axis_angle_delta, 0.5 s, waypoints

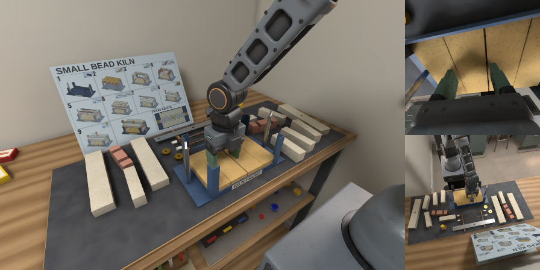R 415 107 61, 0 0 -100, -1 -100 0, 66. Base. Camera 109 361 410, 70 -43 -57, -53 -85 -1

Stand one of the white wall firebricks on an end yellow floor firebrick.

position: 0.8 2.8 9.8; rotation: 0.11 0.99 0.00 0.4; gripper: 4.2
base: 0.0 0.0 0.0
